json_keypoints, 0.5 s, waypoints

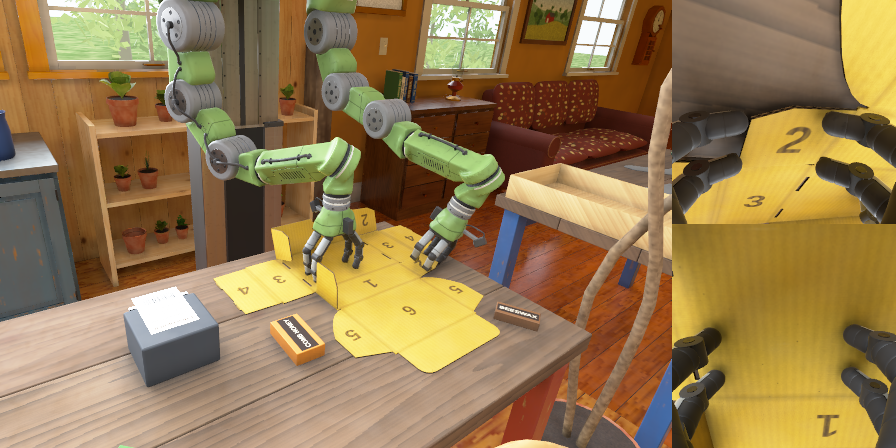R 472 -47 17, 1 1 -100, -3 100 1, 89, tips 18 -53 147, 18 52 147, -18 54 147, -18 -57 147. L 560 169 9, -25 -25 -93, 32 -93 17, 47, tips 18 32 130, 18 -31 129, -18 -38 132, -18 31 130. Base. Camera 1185 -612 538, -71 57 -41, 60 80 7
{"right": {"points": [470.9, -47.4, 137.2, 473.7, -101.0, 16.8, 470.8, 8.0, 17.5], "thumb": [18.5, -53.4, 146.8], "index": [18.4, 51.6, 146.6], "middle": [-18.4, 54.0, 146.6], "ring": [-18.4, -56.6, 146.6]}, "left": {"points": [590.2, 199.6, 120.6, 570.6, 138.0, 14.1, 549.3, 200.7, 2.9], "thumb": [18.5, 32.0, 130.4], "index": [18.4, -31.1, 129.3], "middle": [-18.4, -38.3, 132.5], "ring": [-18.4, 31.3, 130.4]}, "base": [0.0, 0.0, 0.000]}

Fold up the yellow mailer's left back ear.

{"right": {"points": [469.9, -46.5, 118.1, 472.0, -107.6, -2.0, 468.2, 15.2, -1.8], "thumb": [18.5, -52.5, 147.1], "index": [18.4, 63.3, 147.0], "middle": [-18.4, 51.0, 146.9], "ring": [-18.4, -45.9, 148.3]}, "left": {"points": [589.1, 177.4, 125.6, 543.1, 129.2, 20.2, 554.0, 195.2, 7.2], "thumb": [18.5, 32.3, 131.1], "index": [18.4, -32.2, 131.1], "middle": [-18.4, -19.9, 126.6], "ring": [-18.4, 32.2, 131.2]}, "base": [0.1, 0.0, 0.000]}
